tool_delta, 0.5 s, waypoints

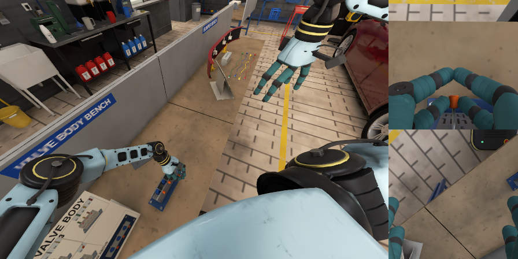R 258 240 345, 0 100 0, -90 0 -45, 112, tips 19 -66 131, 19 66 131, -19 66 131, -19 -66 131. L -71 681 223, 46 86 -22, -43 0 -90, 0, tips 19 7 130, 19 -6 130, -19 -11 131, -19 13 131. Base. Camera 796, 0 79 61, 100 0 0

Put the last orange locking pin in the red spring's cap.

R500500500500500500500i500500500 L484500491t500498499i500503499m500505498r500495498 B500500500
